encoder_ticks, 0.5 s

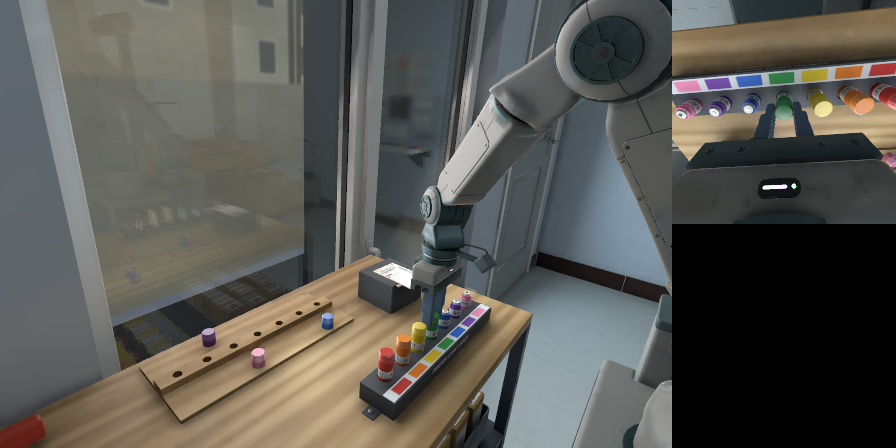R joints 55 27 -50 124 32 42 -37, 10 -399 81, 0 0 -100, 100 0 0, 25. Torso joints 465. Base. Camera 610 -119 485, -70 -63 -33, -67 74 2
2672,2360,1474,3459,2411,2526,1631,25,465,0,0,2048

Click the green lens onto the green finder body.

2673,2360,1475,3460,2412,2525,1631,36,465,0,0,2048
